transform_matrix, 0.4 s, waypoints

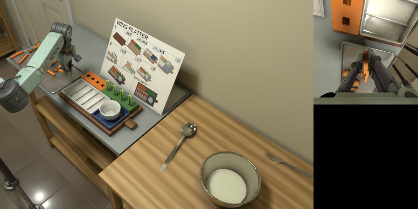R 575 -190 68, -2 12 -99, -97 -22 -1, 11. Base. Camera 28 -1244 1035, 51 45 -74, 66 -75 0
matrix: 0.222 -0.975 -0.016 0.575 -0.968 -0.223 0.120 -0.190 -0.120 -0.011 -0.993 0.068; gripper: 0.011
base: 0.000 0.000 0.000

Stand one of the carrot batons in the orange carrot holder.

matrix: 0.723 -0.680 0.120 0.585 -0.673 -0.733 -0.098 -0.271 0.155 -0.010 -0.988 0.109; gripper: 0.007
